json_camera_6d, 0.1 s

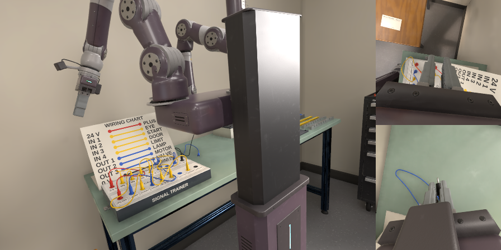R 84 -10 1129, 36 71 61, 84 3 -53, 11. L -373 -42 685, -24 97 -3, -57 -11 81, 18. Base. Camera 1240, -12 -97 -22
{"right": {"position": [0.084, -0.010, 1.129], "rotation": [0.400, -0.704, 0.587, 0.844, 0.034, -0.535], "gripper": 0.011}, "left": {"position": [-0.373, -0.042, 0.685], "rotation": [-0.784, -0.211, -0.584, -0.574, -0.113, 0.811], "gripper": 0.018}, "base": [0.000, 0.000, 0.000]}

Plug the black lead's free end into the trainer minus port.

{"right": {"position": [0.083, 0.000, 1.081], "rotation": [0.505, -0.442, 0.741, 0.837, 0.039, -0.546], "gripper": 0.000}, "left": {"position": [-0.373, -0.042, 0.685], "rotation": [-0.784, -0.212, -0.584, -0.573, -0.113, 0.811], "gripper": 0.018}, "base": [0.000, 0.000, 0.000]}
